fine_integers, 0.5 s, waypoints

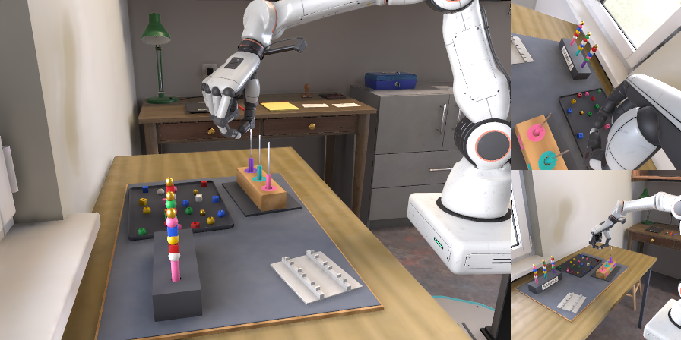R 648 3 166, 1 0 -100, 63 78 1, 0, tips 25 50 154, 26 81 156, 9 63 90, -14 59 80, -31 59 73. Base. Camera 623 981 427, -2 -94 -33, -100 2 0
64803,325,16600,10473,29549,93,29,2469,5050,15412,2565,8149,15648,925,6268,9010,-1404,5869,8045,-3082,5866,7301,0,0,0

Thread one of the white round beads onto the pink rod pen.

58139,4244,18649,13194,28484,40,0,2546,5732,15114,2668,7550,15360,926,6408,8890,-1449,6156,7917,-3063,5932,7250,-51,-5,-1
